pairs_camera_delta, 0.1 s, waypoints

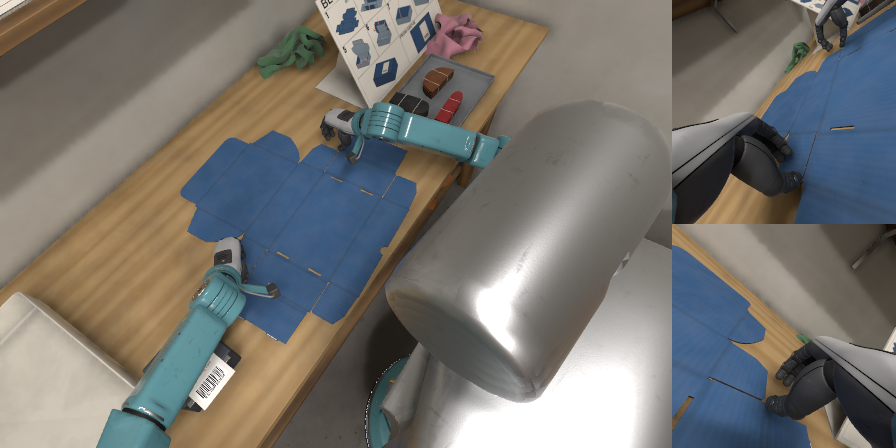R -2 -211 994, -11 31 94, -68 -72 16, 26, tips 15 26 125, 21 67 125, 4 67 126. L -204 87 845, 2 31 95, 31 90 -30, 26, tips 15 -26 124, 21 -67 125, 4 -67 126. Base. Camera 1628, -8 -49 -87

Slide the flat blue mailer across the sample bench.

R: position x=+36 y=+13 z=-9 rotation rx=-0.7 ry=+3.0 rz=+2.9 grip=+3 thumb thumb_x=+1 thumb_y=-3 thumb_z=+0 index index_x=+0 index_y=+0 index_z=+0 middle middle_x=+0 middle_y=+0 middle_z=+0 | L: position x=+16 y=+6 z=-4 rotation rx=+0.2 ry=+1.1 rz=+2.0 grip=+1 thumb thumb_x=+2 thumb_y=+0 thumb_z=+0 index index_x=+0 index_y=+0 index_z=+0 middle middle_x=+0 middle_y=+0 middle_z=+0 | base forward=+0 left=+0 turn_left=+0.0
